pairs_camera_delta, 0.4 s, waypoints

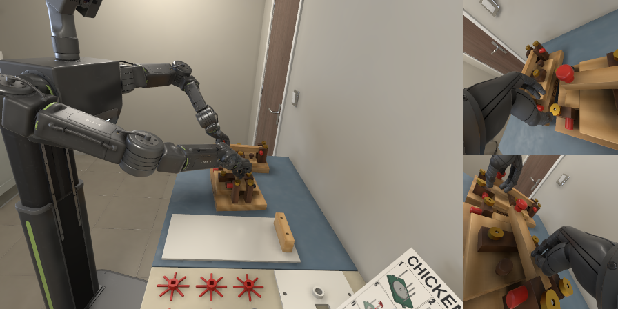R 33 86 1043, 7 79 61, 58 -53 62, 0, tips 14 38 98, 22 43 106, 4 31 100, -8 35 51, -18 34 46. L -47 -11 1203, -9 91 41, -67 25 -70, 36, tips 13 -15 104, 20 -64 106, 5 -64 106, -8 -34 55, -18 -33 50. Base. Camera 1469, 10 -91 -41

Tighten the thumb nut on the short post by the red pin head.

R: position x=-2 y=+15 z=+7 rotation rx=-1.3 ry=-0.4 rz=+0.4 thumb thumb_x=-5 thumb_y=-4 thumb_z=+2 index index_x=-1 index_y=-3 index_z=-1 middle middle_x=-1 middle_y=+9 middle_z=+6 ring ring_x=+0 ring_y=+0 ring_z=-1 little little_x=+0 little_y=+0 little_z=+0 | L: position x=-3 y=+28 z=+14 rotation rx=+0.2 ry=-0.9 rz=+0.0 thumb thumb_x=+0 thumb_y=+0 thumb_z=+0 index index_x=+0 index_y=-1 index_z=+0 middle middle_x=+0 middle_y=+0 middle_z=+0 ring ring_x=+0 ring_y=+0 ring_z=-1 little little_x=+0 little_y=+0 little_z=+0 | base forward=+0 left=+0 turn_left=+0.0
